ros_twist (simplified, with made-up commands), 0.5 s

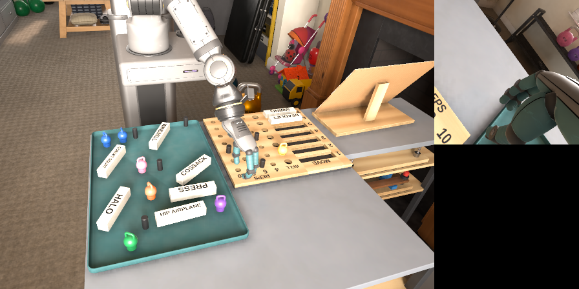R 603 136 89, -2 0 -100, 98 19 -2, 35, tips 12 16 105, 18 64 106, 3 64 105. Base. Camera 1096 -95 548, -76 26 -60, 29 96 5

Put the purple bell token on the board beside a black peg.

twist: {linear: {x: 0.049, y: -0.076, z: -0.036}, angular: {x: 0.00, y: -0.03, z: -0.12}}
gripper: {position: 0.035}
thumb: {thumb_x: 0.000, thumb_y: 0.000, thumb_z: 0.000}
index: {index_x: 0.000, index_y: 0.000, index_z: 0.000}
middle: {middle_x: 0.000, middle_y: 0.000, middle_z: 0.000}
cmd_vel: {linear: {x: 0.000, y: 0.000}, angular: {z: 0.000}}
